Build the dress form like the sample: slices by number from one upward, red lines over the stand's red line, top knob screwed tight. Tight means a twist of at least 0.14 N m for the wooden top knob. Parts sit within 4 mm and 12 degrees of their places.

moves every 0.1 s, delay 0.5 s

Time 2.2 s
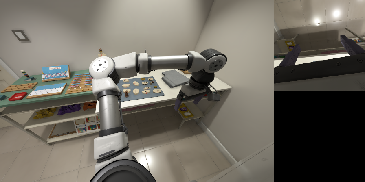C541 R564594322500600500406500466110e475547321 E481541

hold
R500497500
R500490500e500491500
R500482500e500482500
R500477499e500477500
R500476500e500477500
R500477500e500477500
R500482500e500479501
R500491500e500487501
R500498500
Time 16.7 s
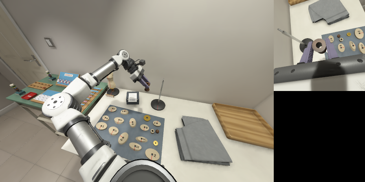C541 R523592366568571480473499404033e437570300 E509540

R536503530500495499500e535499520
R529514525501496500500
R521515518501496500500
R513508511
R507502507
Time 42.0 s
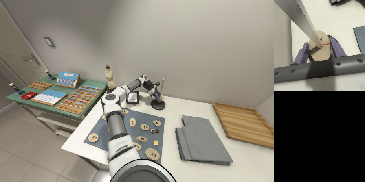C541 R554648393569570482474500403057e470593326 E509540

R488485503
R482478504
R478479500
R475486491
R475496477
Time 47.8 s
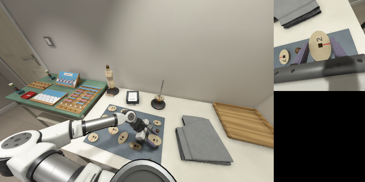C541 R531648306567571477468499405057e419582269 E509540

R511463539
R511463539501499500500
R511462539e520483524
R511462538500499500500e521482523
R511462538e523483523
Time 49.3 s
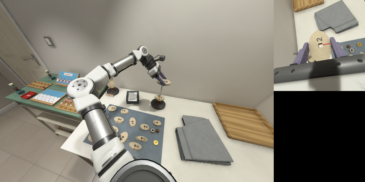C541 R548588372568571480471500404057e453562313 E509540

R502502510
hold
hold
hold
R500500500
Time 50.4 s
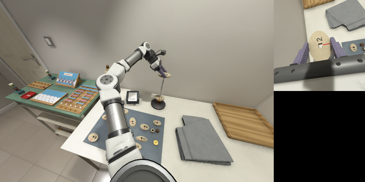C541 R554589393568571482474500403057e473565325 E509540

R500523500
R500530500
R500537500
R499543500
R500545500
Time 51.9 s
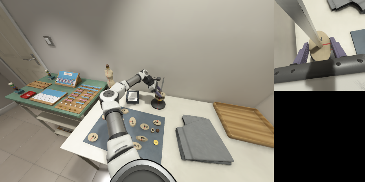C541 R554638393568571482474500403057e469587325 E509540

R500501500500500500513
hold
hold
hold
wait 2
R497496501
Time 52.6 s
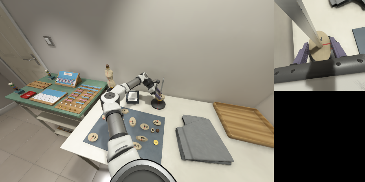C541 R554643393568571482474500403057e470590326 E509540

R494492502
R488485503
R482478504500502500500
R475478499500508500500
R468485489500516500500
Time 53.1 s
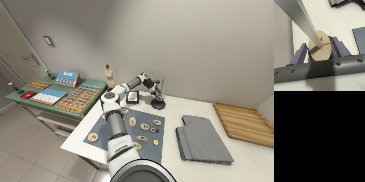C541 R554643393568571482474500403070e470590326 E509540

R463495478500522500500
R461504468499526500500
R461509462499528500500
R463512459500528500500
R464513457500528501500e483500490
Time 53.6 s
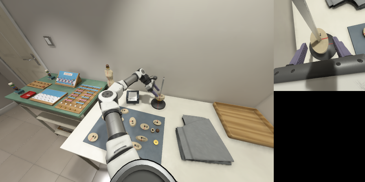C541 R546634393567571478469500405070e468587325 E509540

R465514456499528501500e484500491
R466514456499529500500e484497490
R466514456500529500500
R466512456500528501500
R467513455500528501500
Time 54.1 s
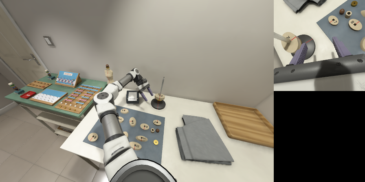C541 R526636376551570451430501429070e462588322 E509540

R468513455500529500500e491454491
R467513455499529500500e492449490
R466511455500528501500
R468512456500528500500
R470511461500527500500
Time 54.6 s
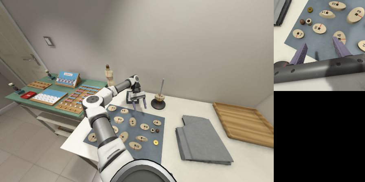C541 R507644353519571432404500473070e452588316 E509540

R474510466500524500500
R480507475500518500500
R487504485499512500500
R493502492499507500500
R498501496
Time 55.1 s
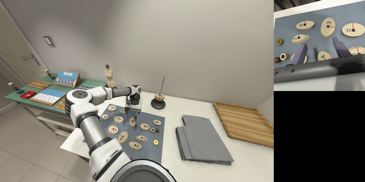C541 R490649329482571432403500525070e444573308 E509540

hold
hold
hold
R499505498
R497511495
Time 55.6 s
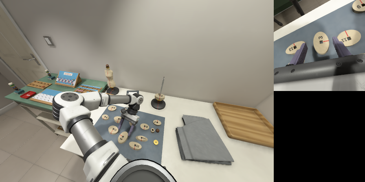C541 R481652317463570439415501553070e439571303 E509540

R494519492
R493524490
R495521492
R498515496
R500508499
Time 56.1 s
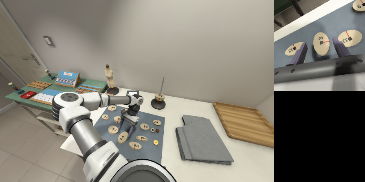C541 R480654316463570440415500553070e439571302 E509540

hold
hold
R500500500500500500460
R500500500500500500460
R500500500500500500460
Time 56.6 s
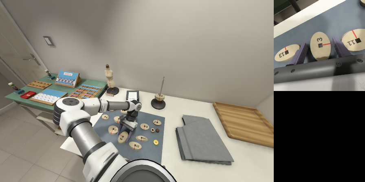C541 R478664312463570439415501553070e437577302 E509540

hold
R500500500500500500460
R500500500500500500490
R500499500500500500490
R500493500500500500490
R501486501500499500500
R505478505500494500500
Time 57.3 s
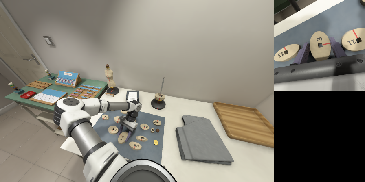C541 R478664312463570439415500553056e437577302 E509540

R510472510500489500500
R519468519500484500500
R527467527500480501500
R531466531500479500500e514490513
R530465531500479500500e515487512
R529464530500480500500
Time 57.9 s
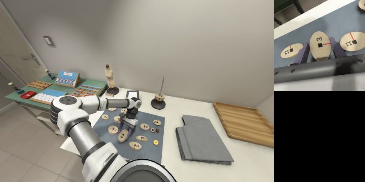C541 R479657314466571438412500548056e437574301 E509540

R530464530500481500500
R529463529500482500500
R528463529499482500500
R528463529500482499500e517487510
R529462529500483499500e518485509
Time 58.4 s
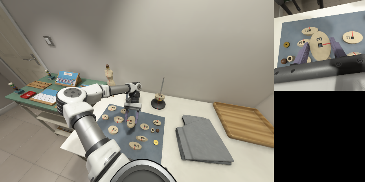C541 R494638329491571430401500513056e443567306 E509540

R529462528500483500500e518487509
R528463529500482500500e518488508
R528464530500481500500e518489508
R529464530500481500500e519489508
R530465531500480500500e520490508
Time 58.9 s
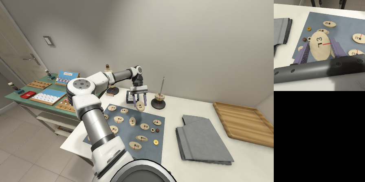C541 R510617345515571431402500479056e451561311 E509540

R531467532500479500500e521491508
R533471534500478500500e522492507
R535476536500477499500e522494507
R536486539501474500500
R536497539501473500500
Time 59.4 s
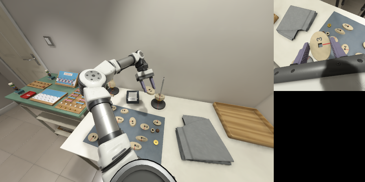C541 R525598362537571440415500447056e462555316 E509540

R531506534501475500500e504509505
R525512528500478500500e499509503
R516509519500484499500
R510503511501490500500
R504501505501495500500
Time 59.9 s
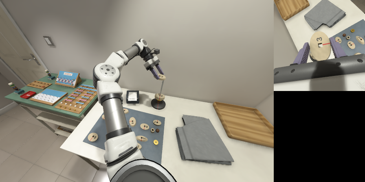C541 R543585381559571462446500416056e474551321 E509540

hold
hold
hold
hold
hold
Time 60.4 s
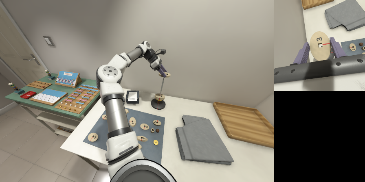C541 R554588393568571481474500404056e476554322 E509540

R500505500
R500511499
R500516499
R500517500
R500518500
R500519500
R500524500
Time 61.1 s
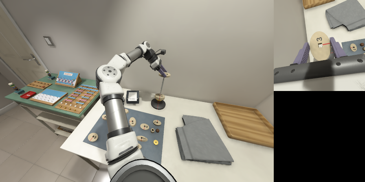C541 R554589393569570482474500403056e475554322 E509540

R500530500
R500537500e498514504
R500542500
R500545500
R500545500
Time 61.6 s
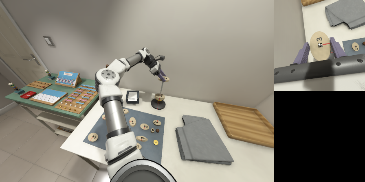C541 R554598393569570482474500403056e473558323 E509540

R500543500
R500539500
R500531500
R500522500e503509503
R500513500
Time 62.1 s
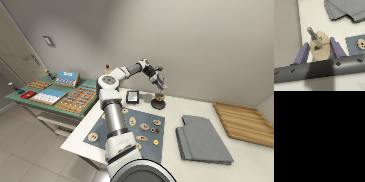C541 R554619393569570482474500403056e471567324 E509540

R500508500
hold
R500502500
hold
hold
